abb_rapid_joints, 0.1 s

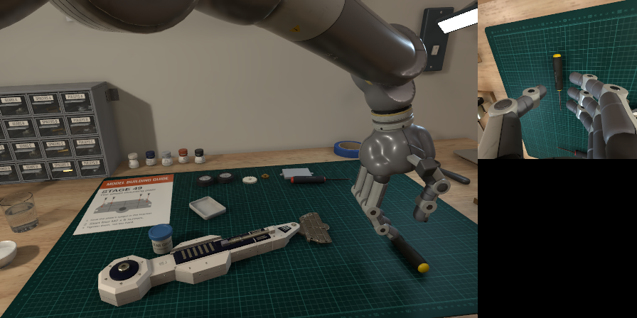R joints 14 78 3 32 -32 70 -154, 852 -218 84, 15 -18 -97, -59 77 -23, 40, tips 0 -33 175, 30 30 178, 0 30 178, -30 30 178. Torso joints 768. Camera 301 -308 396, 70 61 -37, 64 -77 -4
MoveAbsJ [13.5,78.2,3.2,32.3,-32.4,69.6,-154.2], vmax, fine, tool0;
g_MoveTo 39.9;
Set_thumb [0.0,-32.8,175.5];
Set_index [30.3,30.5,178.0];
Set_middle [0.0,30.4,178.0];
Set_ring [-30.3,30.4,178.0];
Set_torso [767.8];

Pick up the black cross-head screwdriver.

MoveAbsJ [14.8,75.8,4.5,37.4,-32.3,64.1,-157.9], vmax, fine, tool0;
g_MoveTo 40.4;
Set_thumb [0.0,-32.7,175.6];
Set_index [30.3,31.0,177.9];
Set_middle [0.0,31.0,177.9];
Set_ring [-30.3,31.0,177.9];
